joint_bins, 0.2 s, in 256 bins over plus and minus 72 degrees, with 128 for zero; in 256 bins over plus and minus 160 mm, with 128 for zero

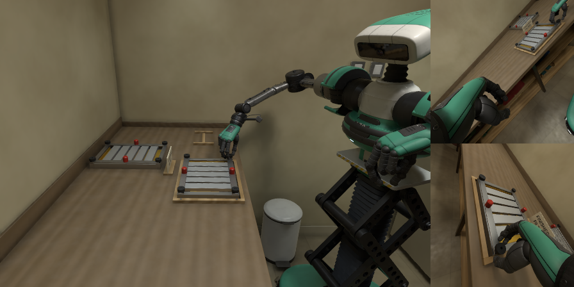R joints 74 89 -89 106 101 -37 -27, 444 -371 49, 0 0 -100, 82 58 0, 34, tips 15 22 125, 24 71 125, 6 72 125, -10 40 66, -22 39 59. L joints 70 115 -46 136 114 -62 -2, 327 310 284, -1 0 -100, -88 48 1, 16, tips 15 -31 125, 23 -61 126, 7 -62 126, -10 -40 66, -21 -39 59. Torso joints 302. Base. Camera 836 711 573, -26 -89 -38, -96 27 3

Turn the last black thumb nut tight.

127 119 132 112 153 107 79 91 128 128 128 128 128 128 128 128 128 128 128 128 128 128 128 128 128 128 128 128 128 128 42 128 128 128 128 128 128 128 128 128 128 128 128 128 128 128 128 128 128 128
